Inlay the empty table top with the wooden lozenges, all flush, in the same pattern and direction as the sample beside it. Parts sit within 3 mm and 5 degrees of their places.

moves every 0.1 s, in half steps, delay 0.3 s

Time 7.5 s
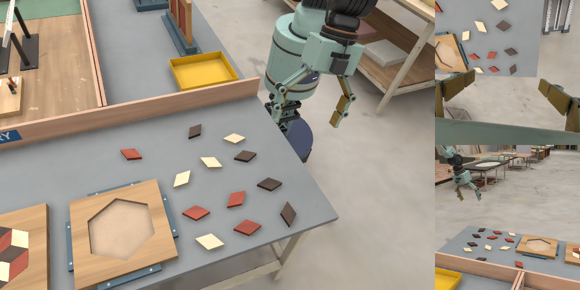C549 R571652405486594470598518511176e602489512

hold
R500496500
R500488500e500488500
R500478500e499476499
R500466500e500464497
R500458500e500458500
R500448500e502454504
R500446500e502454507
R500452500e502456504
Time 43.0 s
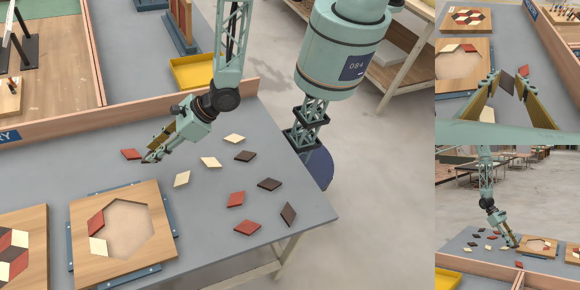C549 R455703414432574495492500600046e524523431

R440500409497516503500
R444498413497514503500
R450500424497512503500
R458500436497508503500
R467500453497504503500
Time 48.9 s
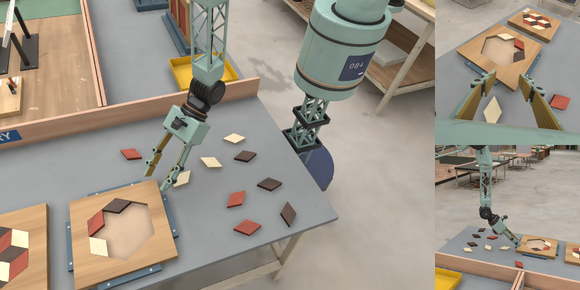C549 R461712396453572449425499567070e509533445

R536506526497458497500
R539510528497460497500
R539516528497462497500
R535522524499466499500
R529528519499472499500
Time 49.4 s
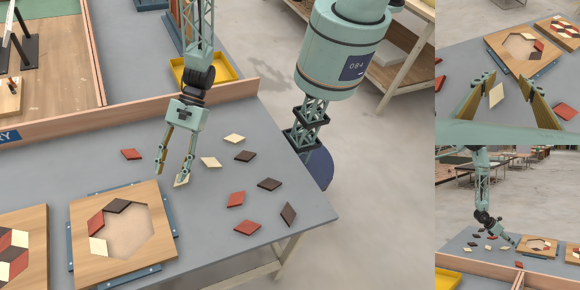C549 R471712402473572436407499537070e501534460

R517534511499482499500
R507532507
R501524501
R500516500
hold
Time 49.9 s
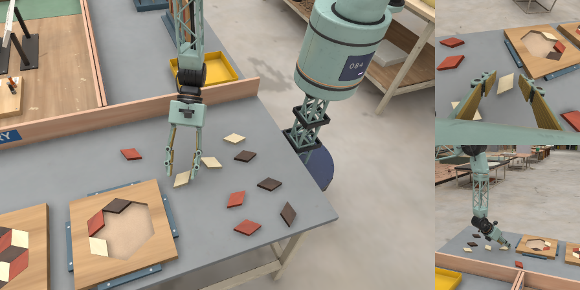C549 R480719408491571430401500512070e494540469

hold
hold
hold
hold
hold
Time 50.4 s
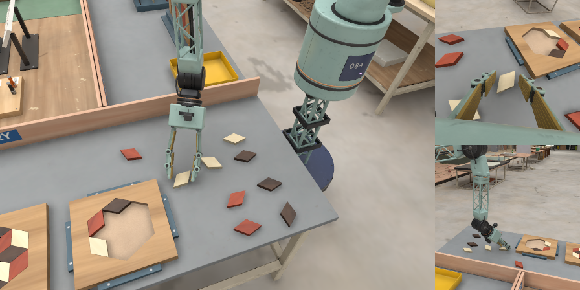C549 R480722408492571430401500512070e493544469

hold
R500500500500500500460
R500500500500500500460
R500500500500500500460
R500500500500500500460
R500500500500500500490
R500500500500500500490
R500494500500500500490
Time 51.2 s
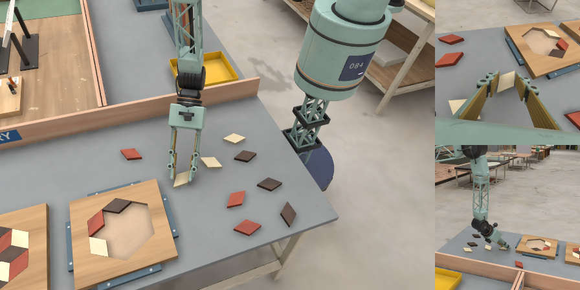C549 R480722408492571430401500512046e493544469

R500476500
R499458499500504500500
R497448494500518500500
R495448490500530500500
R491452486500536500500
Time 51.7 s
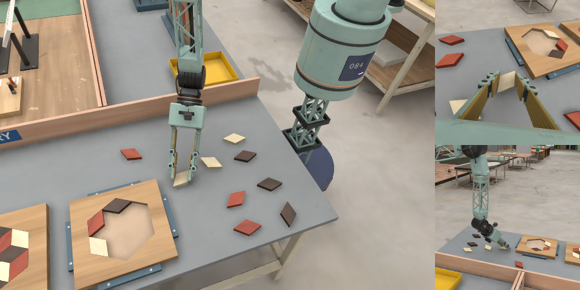C549 R480721408492571430401500512046e493542470

R485458481500538500500
R481470477500540500500
R479476472501540501500
R478482471501540501500
R476490470501540501500
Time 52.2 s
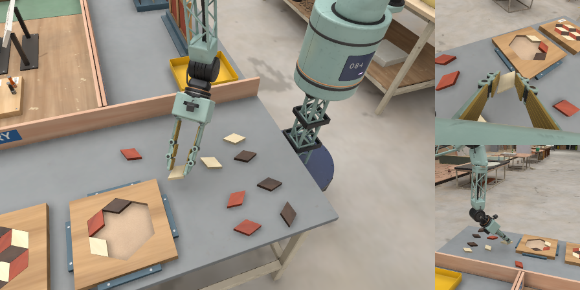C549 R478707405476571434407501536046e501529462

R476496470503542503500
R476498470503542503500
R476498470503542503500
R475498468502542504500
R475500468503542503500
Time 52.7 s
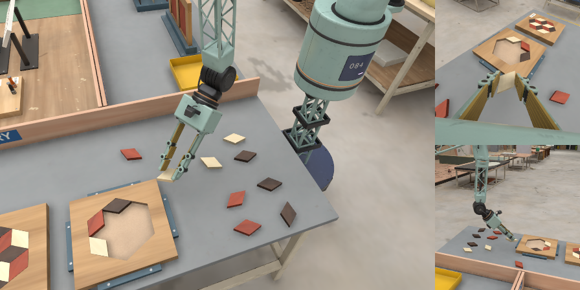C549 R472703398455571446424502565046e513525445

R476500470503542503500
R476500470501542501500
R475500468501542501500
R476500467503540503500
R476500467503540503500
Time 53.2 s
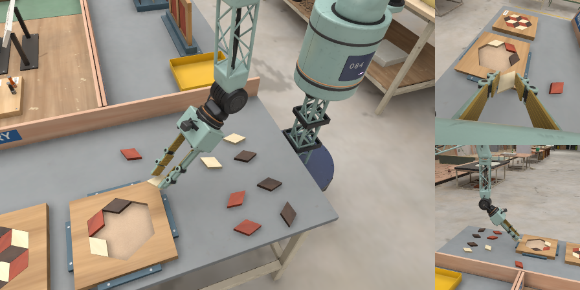C549 R466703391439572465451501587046e526525428

R475500466501540501500
R472502466501538501500
R473502464500536503500
R473500464500534503500
R475500468499528501500
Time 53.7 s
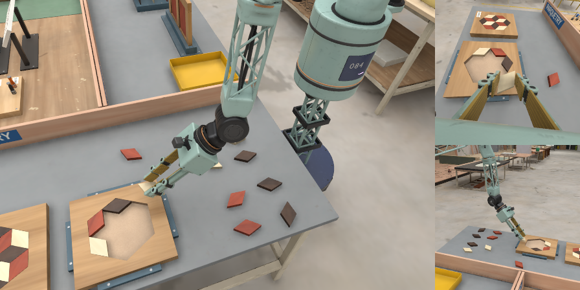C549 R459703383431572487481500598046e537528415

R476502473499522501500
R482500478499514501500
R490500485499508501500
R494500492499504501500
hold
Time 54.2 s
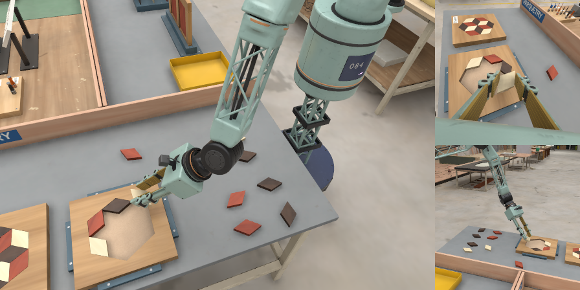C549 R452703374431572509513500599046e542536407

hold
hold
hold
hold
hold
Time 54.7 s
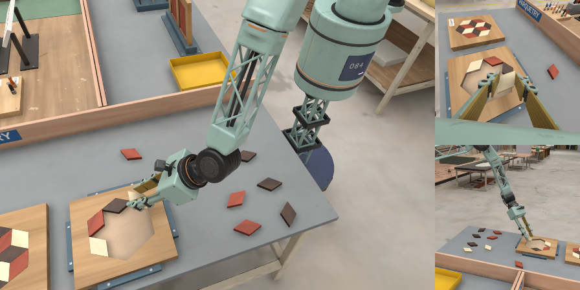C549 R450703372431571512518500598046e543539406

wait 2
R500516500
R501534499500498500500
R501548499
R501548499
R500538500
R500526500
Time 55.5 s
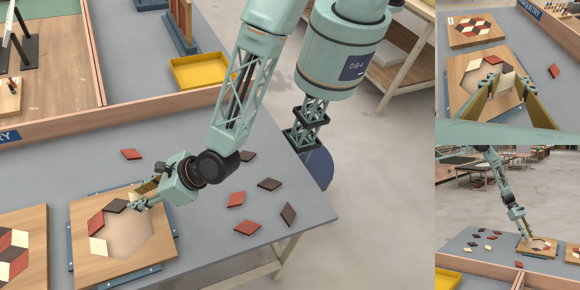C549 R450705372431572512518500598046e542541406

R500518500
R500512500500500500500
R502510504
R503508506
R502508504
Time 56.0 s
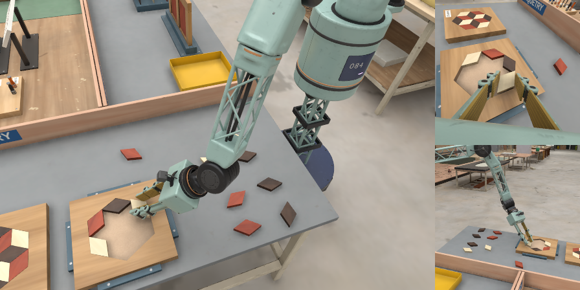C549 R451715372431571512517500599046e541549404

hold
R501504501
hold
hold
hold
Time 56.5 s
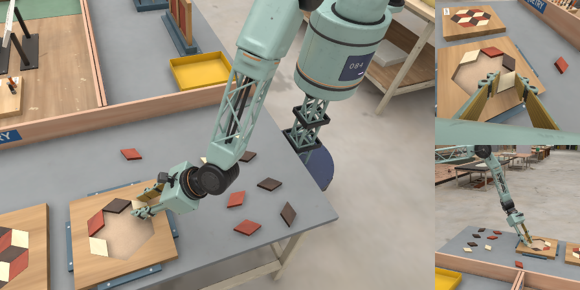C549 R451717373431571512517500599046e541551404

R500500500501500499510
R500500500500500500505
hold
hold
hold
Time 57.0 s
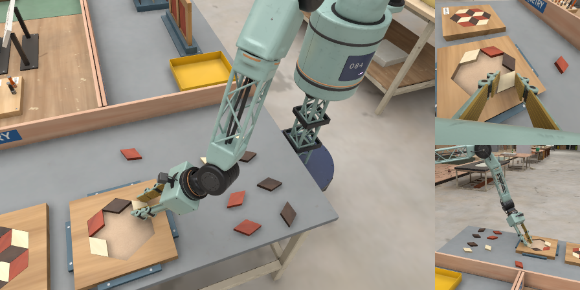C549 R451718373431571512517500599046e541551404

hold
R499496501
R497482506
R495468517500498500519
R486466544500494500500
R475474575500490500500
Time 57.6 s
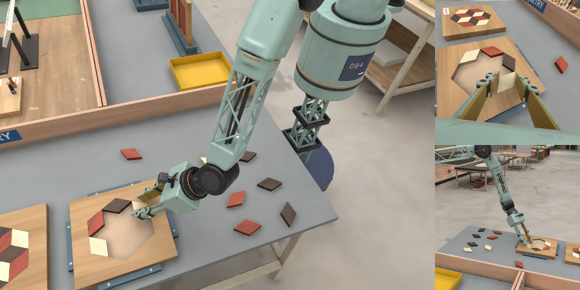C549 R451718373431571512517500599051e541551404

R468488596500486500500
R466496602500484500500
R466504605503484500500
R466504605503482500500
R466504605501482501500
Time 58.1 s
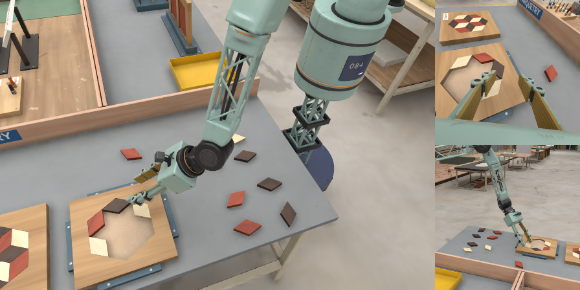C549 R446711387430571506510501600070e534541413

R466504605500484500500
R466508602500484500500
R467512597500484500500
R472522586500488500500
R477534569500492500500
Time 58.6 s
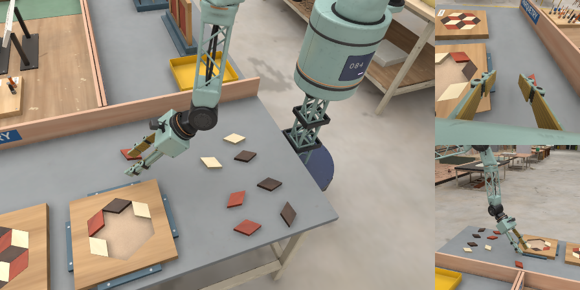C549 R437712414429570496494500600070e517537433

R486536542501496501500
R494534519501498501500
R500526503
R500516500
R500506500
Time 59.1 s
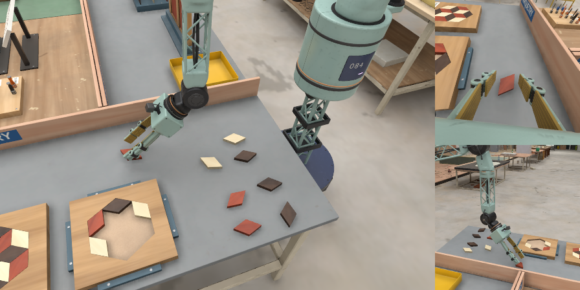C549 R431718434430570488483500599070e503541451

hold
hold
hold
hold
hold
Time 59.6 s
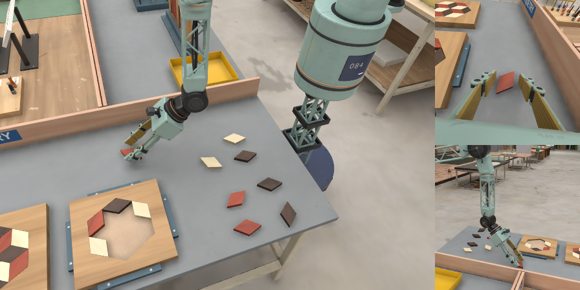C549 R431722434430570489483499599070e502545451

hold
R500502497
R500502494497500500460
R498500496497500500460
R500500500499500499460
R500500500500500500460
R500500500500500500460
R500500500500500500490
R500496500500500500490
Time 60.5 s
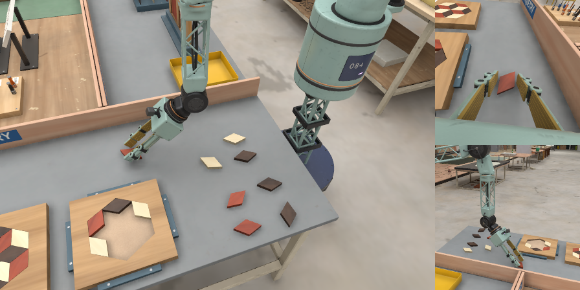C549 R431722434430570488483501599051e502545451

R501480499500500500490
R503462494500498500500
R508446477500486500500
R511440459500472500500
R518448446500464500500
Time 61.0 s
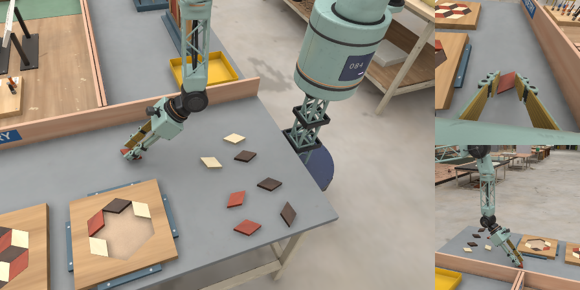C549 R431721434430570488483501599046e502544451

R520460443499460499500
R519474438499460499500
R519482441497458497500
R518488443497458497500
R518490446497458497500
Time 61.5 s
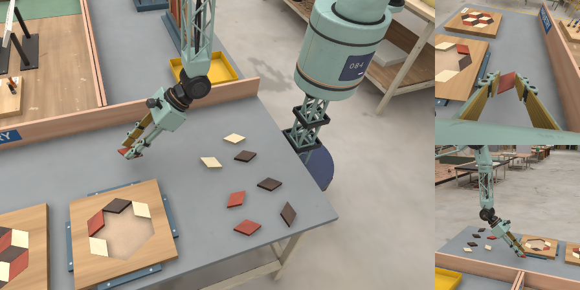C549 R434708425433570476465499594046e505531454

R518492446497458497500
R516494447496458499500
R515498448496458499500
R515498448497458500500
R515498448499458499500
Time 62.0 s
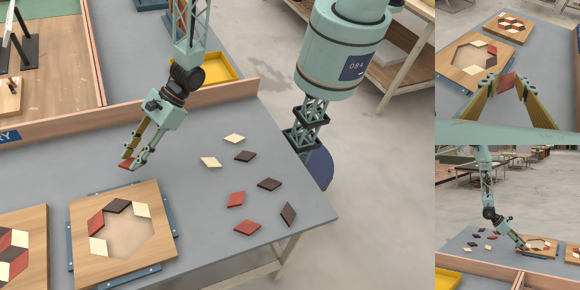C549 R439704408447570453433499574046e503528458

R515498448499460499500
R515500448499460499500
R516500447499460499500
R516502447499460499500
R516502447499460499500
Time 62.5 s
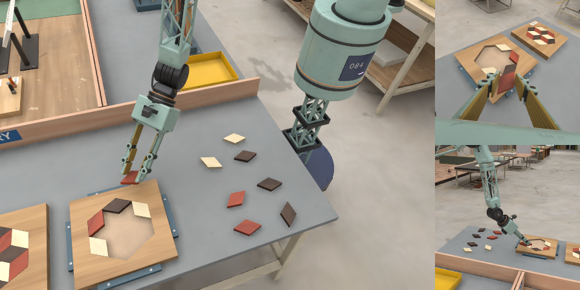C549 R443703396465570438413499549046e501530462

R516502447499460499500
R516500444497460500500
R519500438497460500500
R519502436497462500500
R519502436499464499500
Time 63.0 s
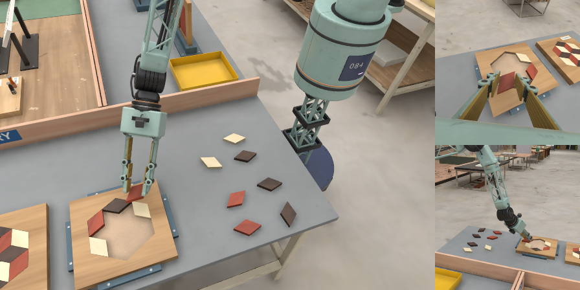C549 R448703380491571430401500512046e499536461

R518502440497468500500
R515500446497474500500
R515500451497480500500
R511500461499486501500
R508500474499490501500
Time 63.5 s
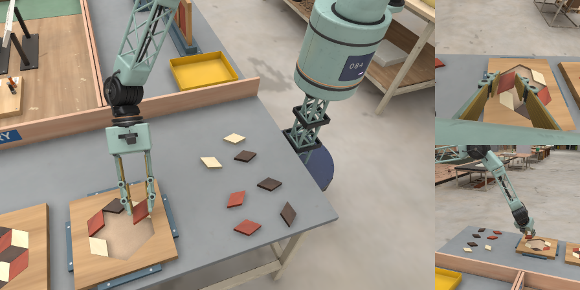C549 R453704364516571431403501478046e499547454

R504498487
hold
hold
hold
hold
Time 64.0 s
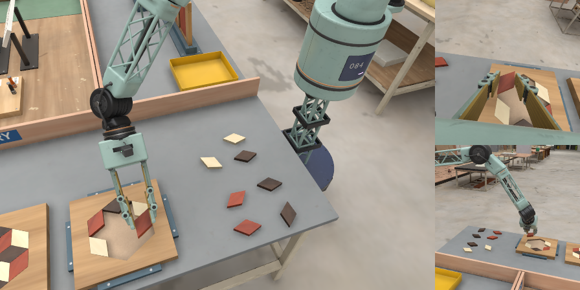C549 R455704355525571434406501465046e500554449

hold
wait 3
R497516497
R496532496
R498546496
R501548499
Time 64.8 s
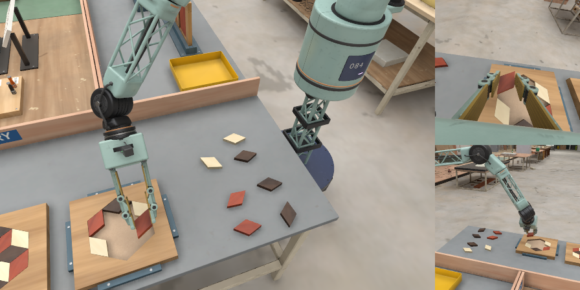C549 R455704355524570433406500466046e500554450

R500538500
R499528501
R499516501
R500512500
R503510500
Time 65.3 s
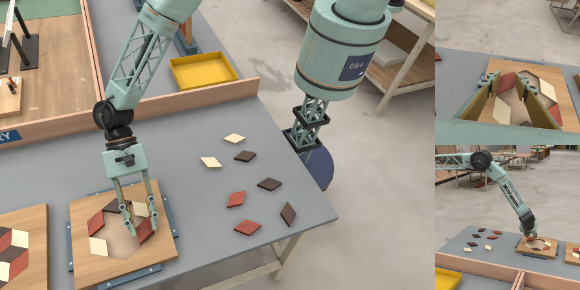C549 R455714354525570433406501465046e499564449

R507508501
R504506501
R503506500
R500504500
hold
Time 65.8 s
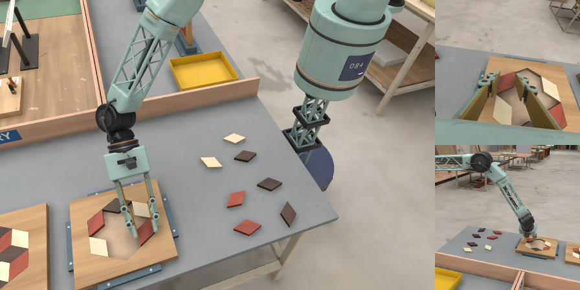C549 R456717355524570433406500466046e499566448

hold
R500500500500500500510
R500500500500500500505
hold
hold
R503490503500502500500
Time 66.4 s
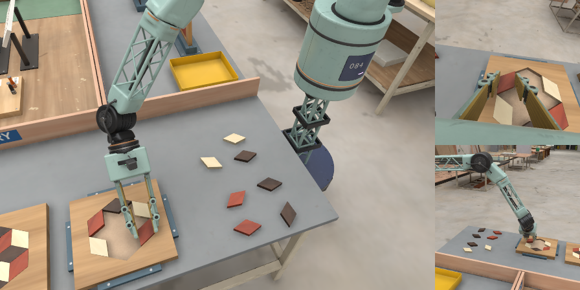C549 R456718355525570433406500466046e499566448

R509472508500504500500
R522464520500512500519
R540468537500522500500
R554482550501530499500
R559490554501532499500
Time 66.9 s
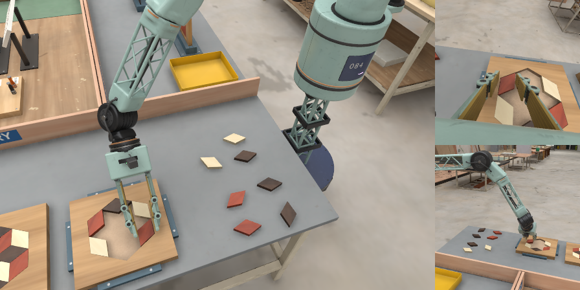C549 R456715355523570433406500467051e499563449

R557498553503532497500
R554502550503532497500
R553502546503530497500
R551504545504532498500
R548502542503534497500
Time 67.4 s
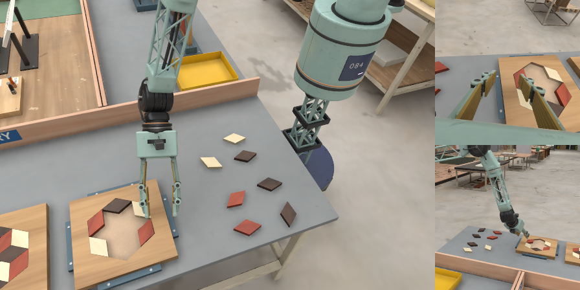C549 R467711366506570429400499491070e503542450

R550502543501536499500
R550504543501538499500
R548504542503538500500
R547502541503538500500
R544502541503540500500
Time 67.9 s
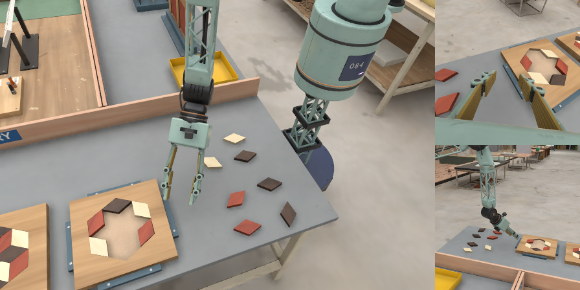C549 R482711380482570431403501525070e509534446

R545502539503540500500
R545502539503540500500
R545502539501542501500
R545502539501542501500
R544502538501542501500
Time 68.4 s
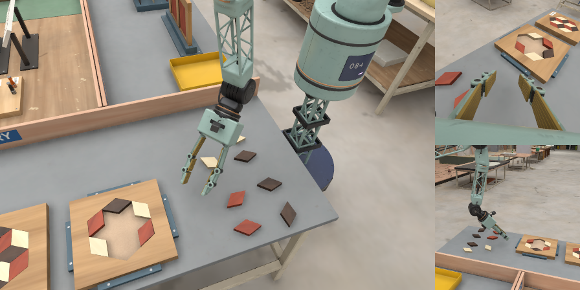C549 R495711392461572442418501557070e518533433

R544502538501542501500
R547502538501542501500
R548504539504542501500
R547504541504544501500
R547502541501544501500
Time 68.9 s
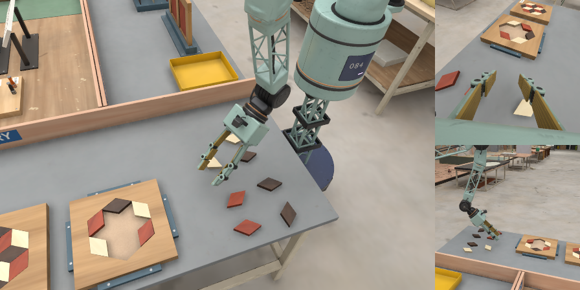C549 R506711402446572458440502580070e533536415

R550502541501544501500
R551504545503542500500
R554504545503542500500
R556504549503542500500
R561506551503544500500
